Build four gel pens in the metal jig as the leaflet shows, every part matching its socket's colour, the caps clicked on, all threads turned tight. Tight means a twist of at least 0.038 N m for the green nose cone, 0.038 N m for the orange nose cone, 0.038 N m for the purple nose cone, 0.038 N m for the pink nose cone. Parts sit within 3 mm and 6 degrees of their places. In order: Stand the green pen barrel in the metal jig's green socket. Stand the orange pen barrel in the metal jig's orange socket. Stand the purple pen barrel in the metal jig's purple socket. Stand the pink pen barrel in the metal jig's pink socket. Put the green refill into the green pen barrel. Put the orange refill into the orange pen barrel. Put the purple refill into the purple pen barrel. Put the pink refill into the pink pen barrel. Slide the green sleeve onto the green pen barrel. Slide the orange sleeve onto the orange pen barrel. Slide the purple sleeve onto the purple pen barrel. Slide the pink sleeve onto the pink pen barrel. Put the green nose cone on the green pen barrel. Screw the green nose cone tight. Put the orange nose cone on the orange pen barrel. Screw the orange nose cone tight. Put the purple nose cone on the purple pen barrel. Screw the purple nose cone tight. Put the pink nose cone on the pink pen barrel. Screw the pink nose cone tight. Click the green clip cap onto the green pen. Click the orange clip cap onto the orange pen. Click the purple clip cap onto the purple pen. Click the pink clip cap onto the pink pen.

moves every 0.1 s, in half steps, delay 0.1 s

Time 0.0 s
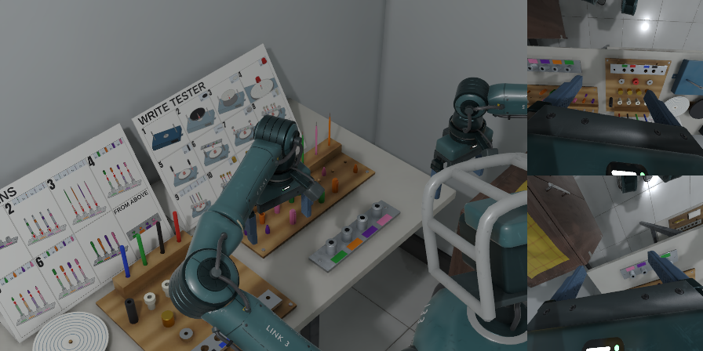C541 R587763534500600499417499444110e656697507 L496748493499600500417499445110e469704424

hold
R500494500 L500494500
R500480500e500482500 L500482500e500482500
R500464500e500464500 L500464500e500464500
R500454500e500454500 L500452500e500454500
R500450500e500454497 L500450500e502454501
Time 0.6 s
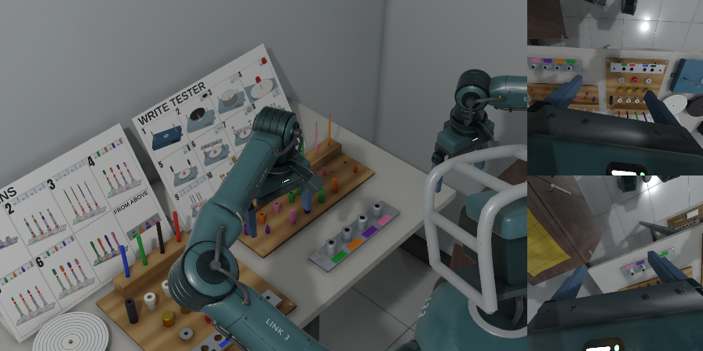C541 R587757534500600499417499444110e656693506 L496743493499600500417499445110e469701424

R500452500e500456497 L500452500e502456501
R500462500e500460500 L500462500e500460500
R500478500e500468503 L500478500e497468500
L500494500
hold
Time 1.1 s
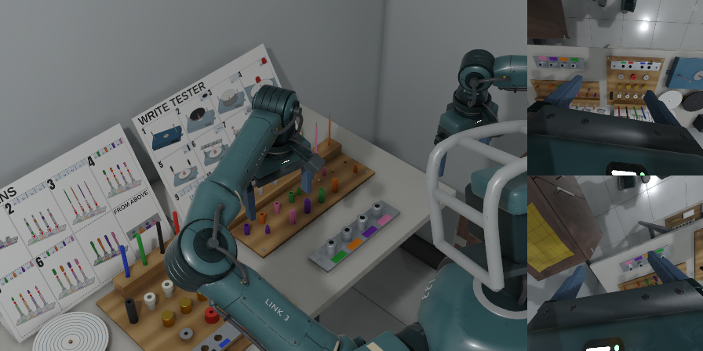C541 R587747534500600499417500444110e656682506 L496733493499600500417499445110e469689424

hold
hold
hold
B500499503
R500500500 B501497511
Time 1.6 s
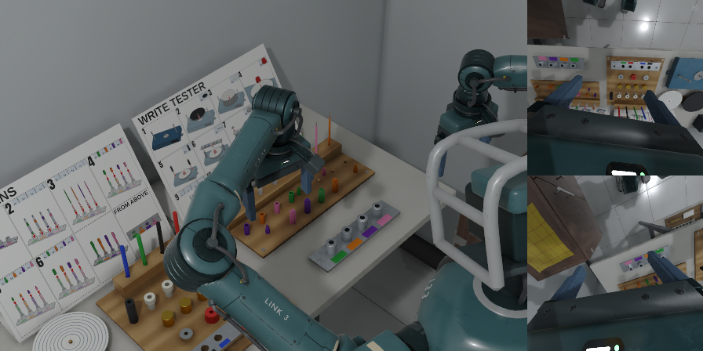C541 R587748534500600499417499444110e656682507 L496733493499600500417499445110e469689424

B502494523
B503492536
B504489547
B505486556
B506484565
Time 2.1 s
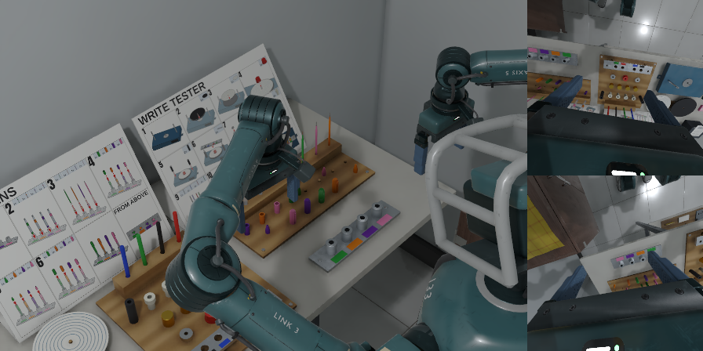C541 R574748538500600499424500435110e649682517 L490733486499600500424499435110e471689415

B507483570
B507483574
B508482576
B508482576
B507482576
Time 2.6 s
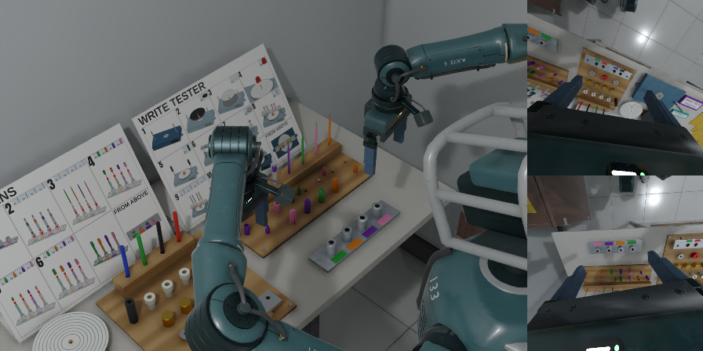C541 R546748540500600499445500417110e624682539 L479733467500600500445500417110e479689395

B506483571
B506484564
B506486557
B504489548
B503492537
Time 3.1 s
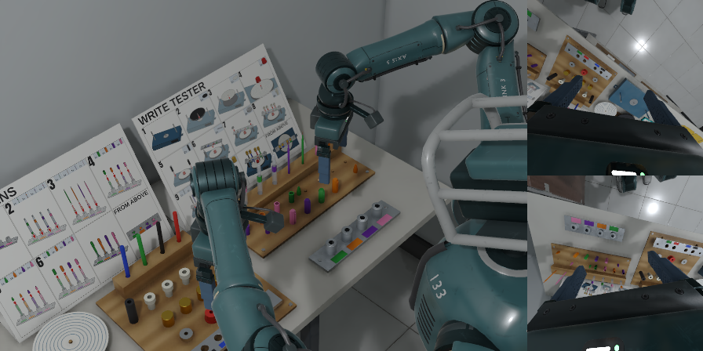C541 R521748535501600499467499406110e596682554 L474733448500600500467499406110e493689377

B502494525
B501497513
hold
hold
hold
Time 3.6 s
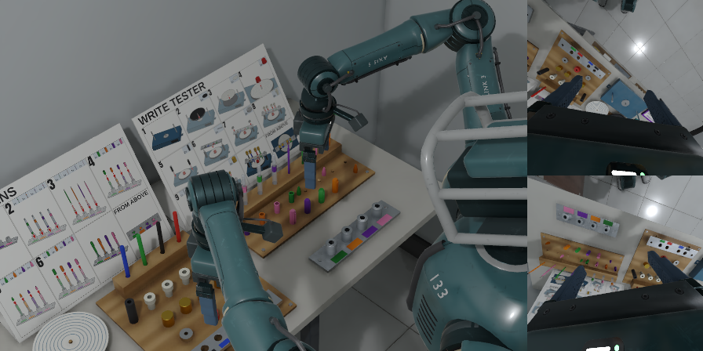C541 R515748533501600499473499404110e586682557 L473733443500600500473499404110e498689372

hold
hold
hold
R503498505500502500500
R508496512502506501500
R514494520502510501500
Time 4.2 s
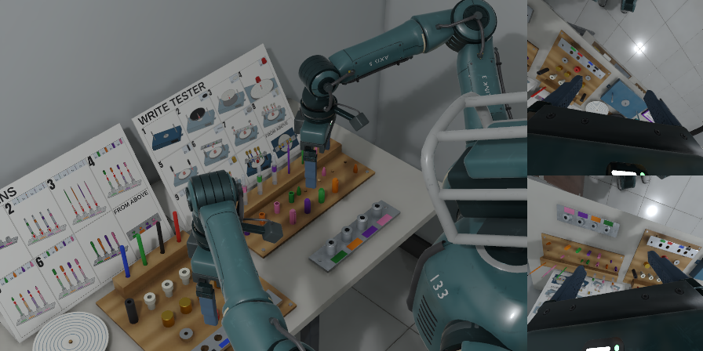C541 R515747534500600499472500404110e586682557 L473733443500600499473499404110e498689372

R520492526502512501500
R525490532502516501500e534506506
R529490536500518503500e542510507
R534492540500520503500e547514510
R537494540499524502500e549522511
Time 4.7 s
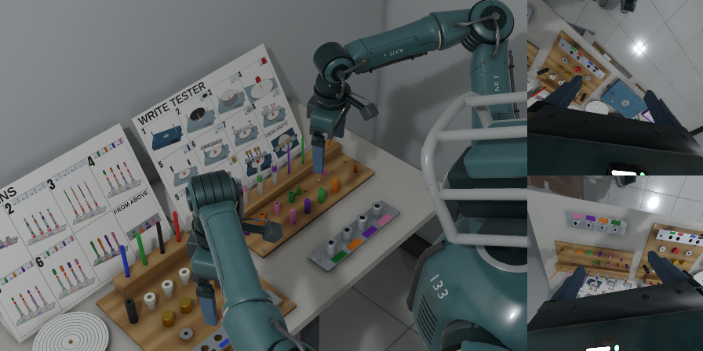C541 R522745542498600500459500409110e595684559 L473733443500600500473499404110e498689373

R541496538499526502500e550528512
R545500537496524502500e552534513
R546504532494524500500e551540515
R543510527494524500500
R540516521493522499500
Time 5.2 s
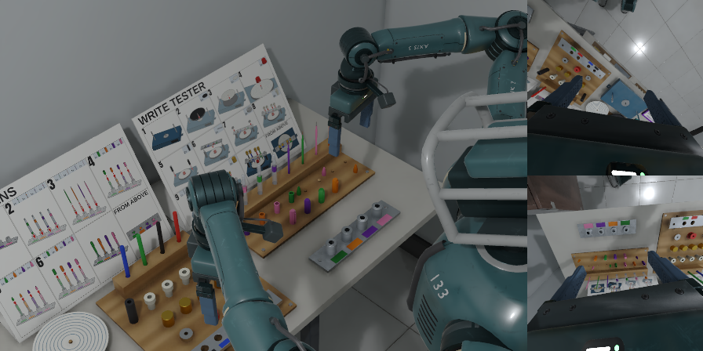C541 R534745552496600497439496421110e609693563 L474733443500600500473499404110e498689372

R535518515492520501500
R532522506490518499500e528564517
R524524500491516498500e517570520
R515526492491512498500e505566518
R509524487493508499500e494564516
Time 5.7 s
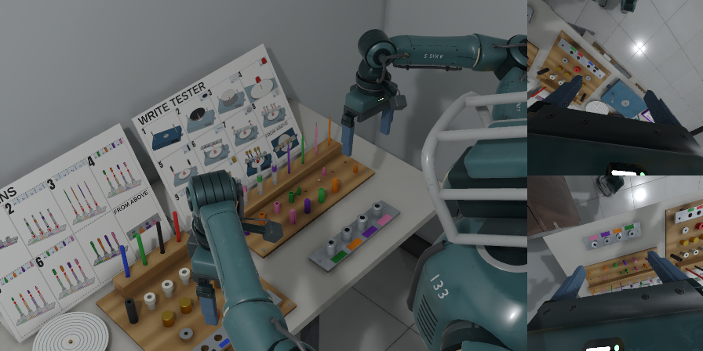C541 R542750554495599490426489433110e618709568 L474733443500600500473499404110e498689372

R503522481494504498500e486562517
R497520479495502496500e476554516
R493516478498500496500e467548516
R488512477503498497500e463544512
R487508475504498498500e458534511
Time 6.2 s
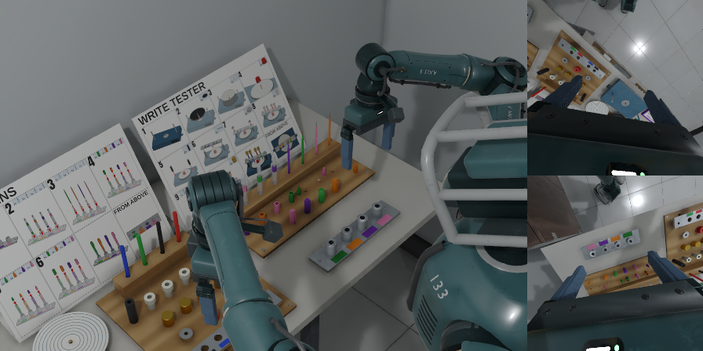C541 R542756548497599486424489436110e613725572 L473733443500600499473499404110e498689373

R485504474504496498500e458528509 Le500500500
R484500478507494498500e455522509
R484498478508494499500e455514509
R485498481508496499500e461506506
R488494484508496499500e465502504
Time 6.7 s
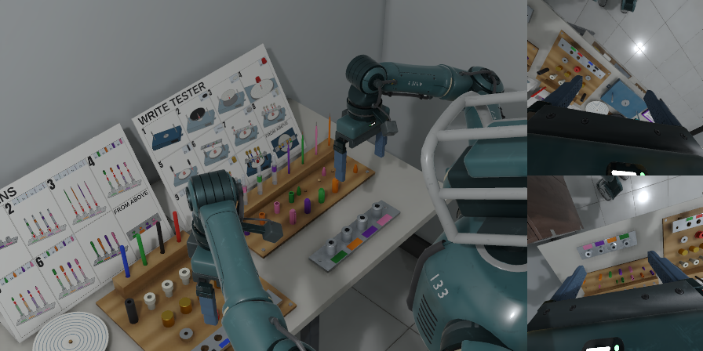C541 R538757542499600491427494432110e602732574 L473733443500600499473499404110e498689372

R489492488508496499500e468500504
R491494489508498499500e473498503
R494496492508498499500e477496502
R495496493e486496501
R497496497503498500500
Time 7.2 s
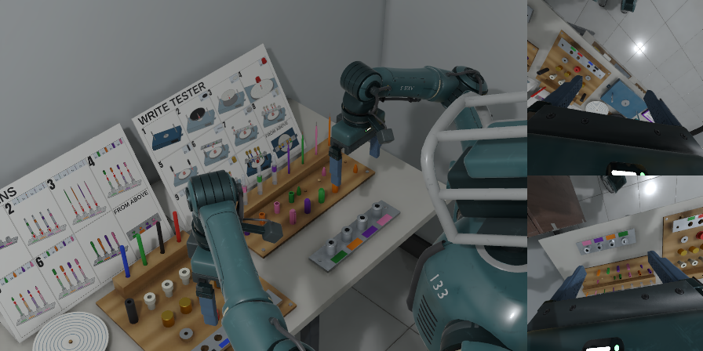C541 R535755539500600499428500430110e594732575 L473733443500600499473499404110e498689372

R498498499
hold
hold
R479508518500500500460
R454518537500500500460
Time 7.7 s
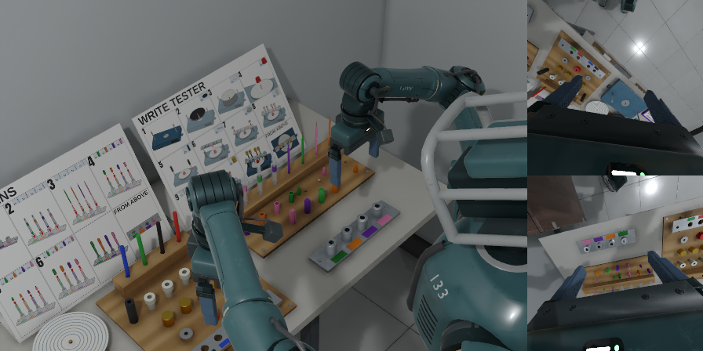C541 R535755539500600500429500430109e592731575 L474733443500600499473499404110e498689372

R436526553499500502460
R425530562499500502460
R422532565500500500460e459510496
R421536564500500500460e459498496
R421538564502500501460e456500493
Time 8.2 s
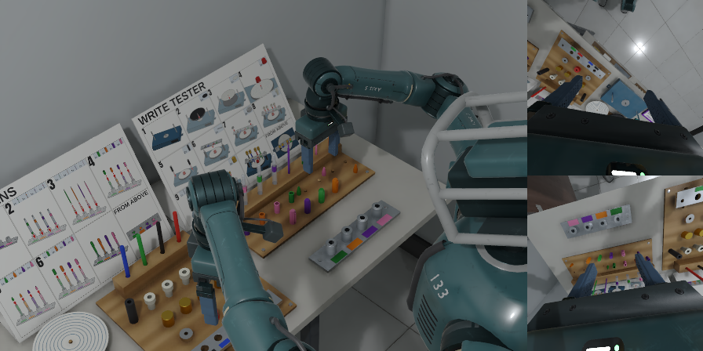C541 R516763555501600499429500430064e584735574 L474733443500600499473499404110e498689372

R419538565502502501468e448510489
R421542564
R424546563
R425548562
R426552557
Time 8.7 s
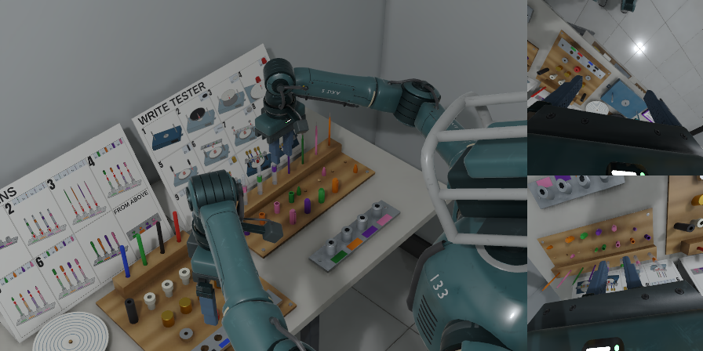C541 R495774572501600499428500430028e569737571 L474733443500600499473499404110e498689373

R438550547
R454542537
R474524520
R491508508
hold
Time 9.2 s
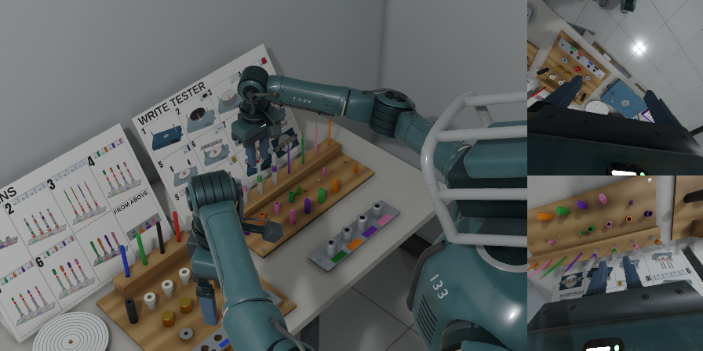C541 R484785582500600500428500430028e556739565 L473733443500600499473499404110e498689372

hold
hold
R502504501
R505510504
R505518504
R502528501
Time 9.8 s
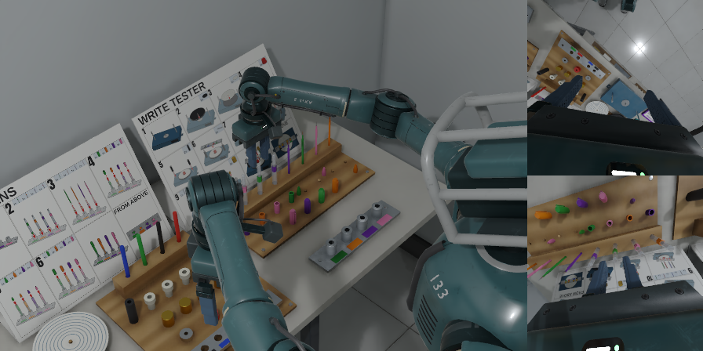C541 R484786583500600500428500430028e556739565 L474733443500600499473499404110e498689372

R500544500
R500560500
R499558502
R497546500
R498526499
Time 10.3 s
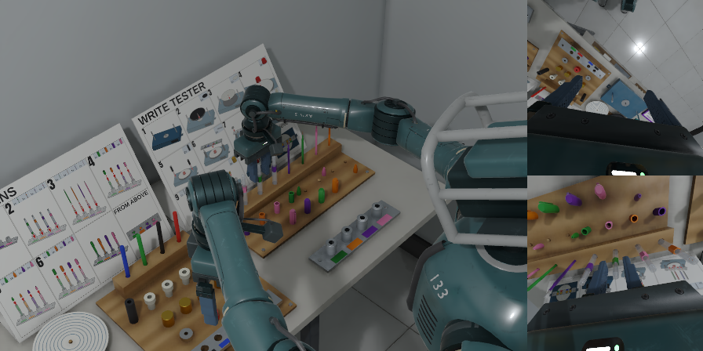C541 R484799583500600500428500430028e557744565 L473733443500600499473499404110e498689372

hold
hold
R502498501498500499480
hold
hold
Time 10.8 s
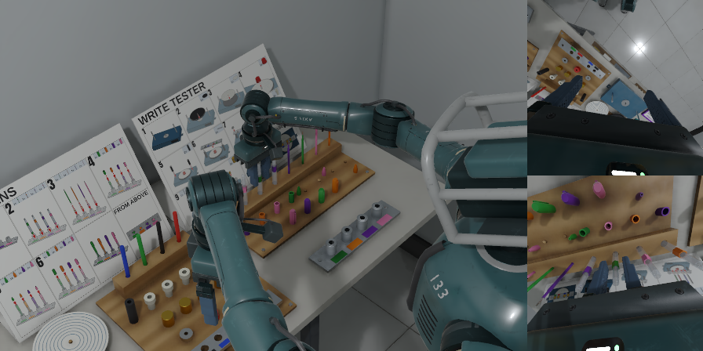C541 R484801583501600500428500430022e557745564 L474733443500600499473499404110e498689372

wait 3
R500500500500500500497
R500500500500500500497
R500500500500500500497
R500500500500500500497
R500500500500500500497
R500500500500500500497
R500500500500500500497
R500500500500500500497
R500500500500500500497
R500500500500500500497
R500494500500500500497
R500462500500500500497
R504430495502500501497
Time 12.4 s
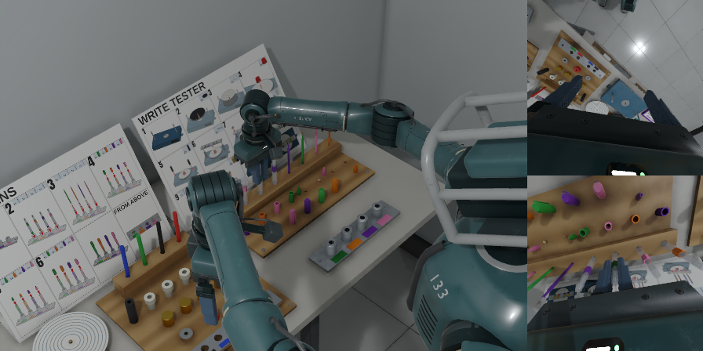C541 R484801583501600500428500430010e556745564 L473733443500600499473499404110e498689372

R524428476
R546448453
R561468436497500500497
R567480429497500500497
R569488427498500499497
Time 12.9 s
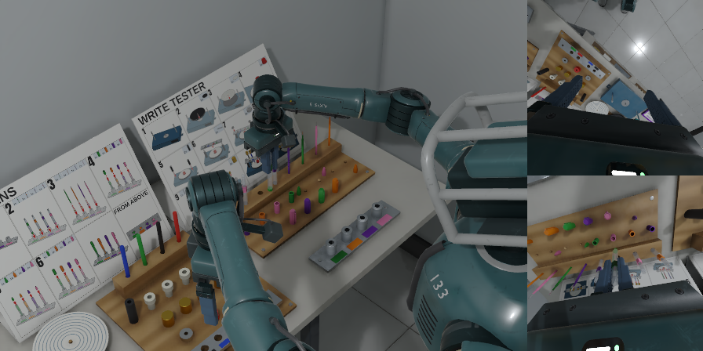C541 R492786574499600500428500430010e567741570 L474733443500600499473499404110e498689373

R570494426498500499497
R570496426498500499497
R571500424498500499497
R571502424498500499497
R567506426498500499497
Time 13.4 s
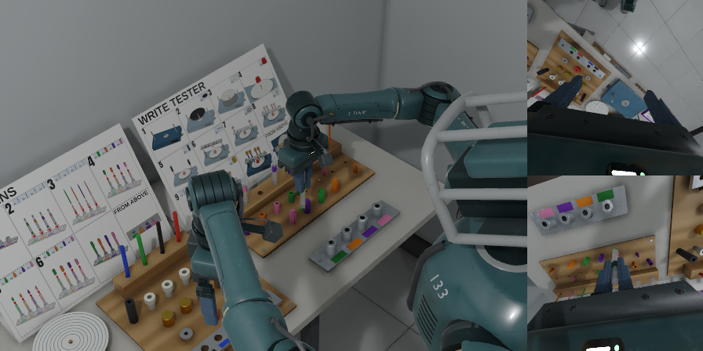C541 R511783554500600500429500430010e582739574 L474733443500600499473499404110e498689373

R557508438500500500497
R545510452497500500497
R525506471497500500497
R508502491498500499497
R500500500500498500497
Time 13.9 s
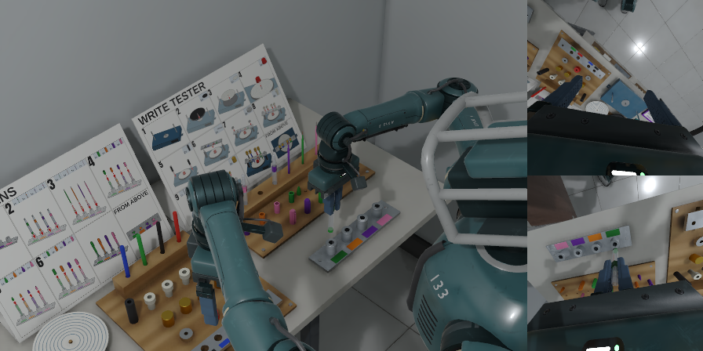C541 R524785539499600499429499430010e590738574 L474733443500600499473499404110e498689373

R500500500500498500497
R500500500500500500497
R500502500498500499497
R500502500498500499497
R500500500500500500497
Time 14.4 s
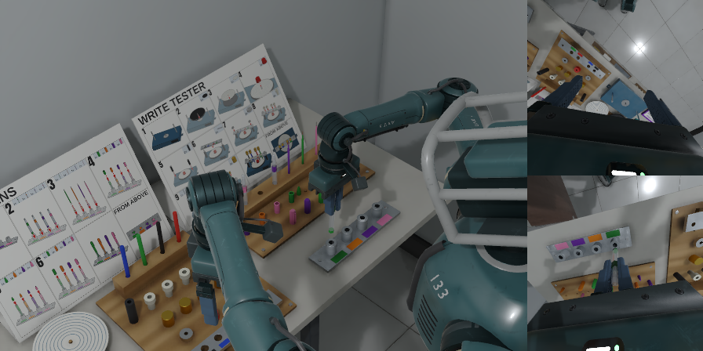C541 R525785539500600499429499430010e590738574 L474733443500600499473499404110e498689372

R500498500500500500497
R500500500500500500497
R500500500500500500497
R500502500500500500497
R501506498500500500497
R501522498500500500497
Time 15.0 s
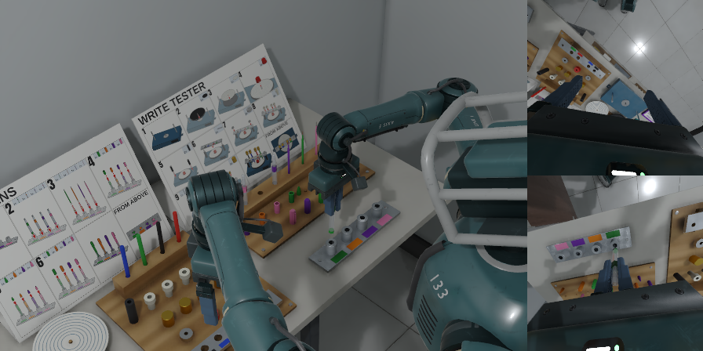C541 R525785539500600499429499429010e590738574 L473733443500600499473499404110e498689372

R500534500500500500497
R500536500500500500497
R499530502502500501497
R498526499500500500497
R498520499500500500497
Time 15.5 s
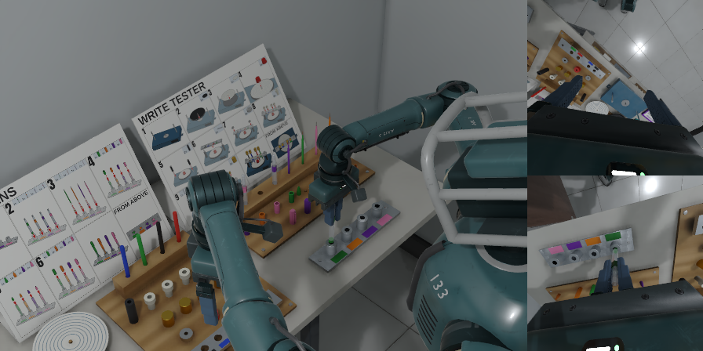C541 R525793539500600499429499429010e591740574 L473733443500600499473499404110e498689372

R500512500
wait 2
R500498500500500500497
R500498500500500500497
R500500500500500500497
R500508500500500500497
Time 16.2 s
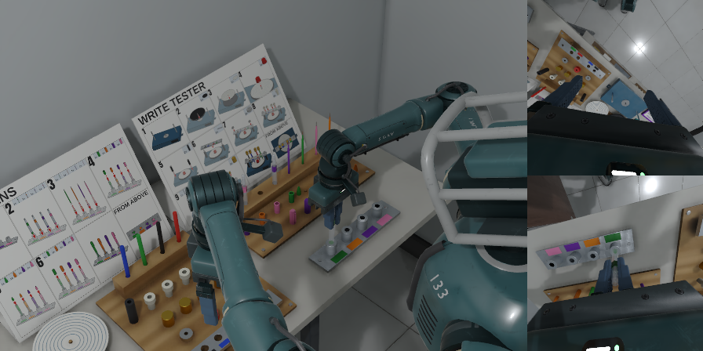C541 R525795539500600499429499429010e591741574 L473733443500600499473499404110e498689372

R500520500500500500497
R500526500500500500497
R500526500500500500497
R500518500500500500497
hold
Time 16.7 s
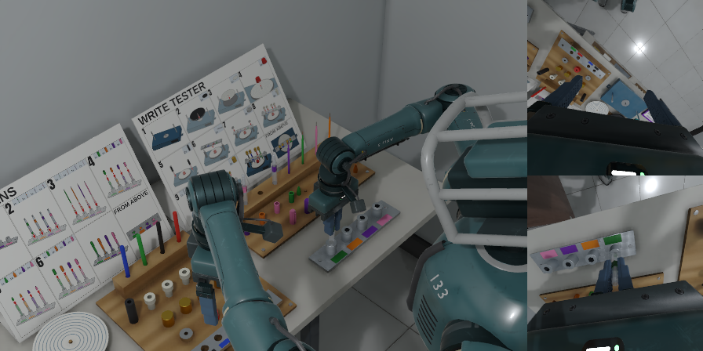C541 R525801539500600499429499429010e591742574 L473733443500600499473499404110e498689372

R500504500
hold
hold
R500504500500500500518
hold
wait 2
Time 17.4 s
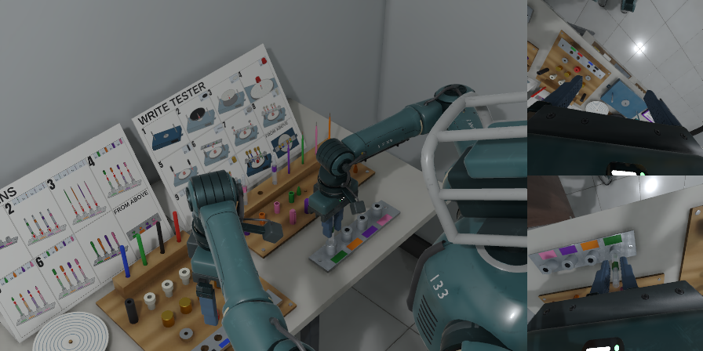C541 R525801539500600499429499429024e591742574 L473733443500600499473499404110e498689372

hold
hold
hold
hold
hold
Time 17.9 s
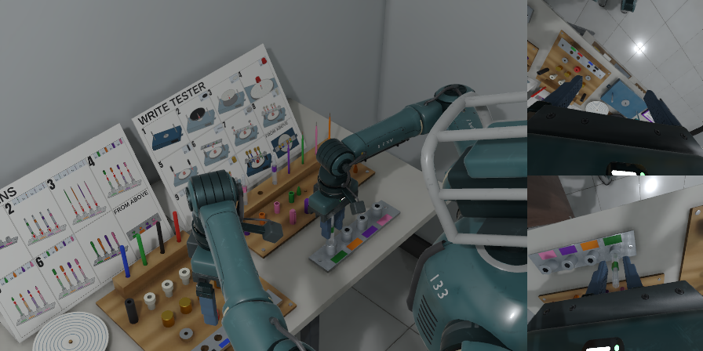C541 R525801539500600499429499429028e591742574 L473733443500600499473499404110e498689372

hold
hold
R500478500
R500456500
R500444500
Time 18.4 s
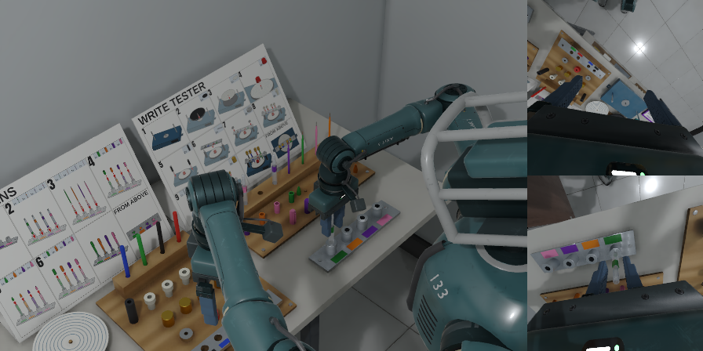C541 R525798539500600499429499429028e591742574 L473733443500600499473499404110e498689372

R495440503
R468440515
R439446527
R416464535e430500492
R404480541500502500500e424506487
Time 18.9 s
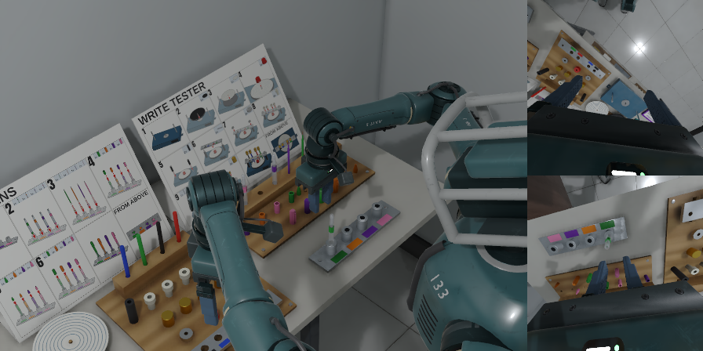C541 R516783543500600499429499429028e585740574 L474733443500600499473499404110e498689373

R401492544e421508481
R400498545
R400502545
R400506545
R400510545
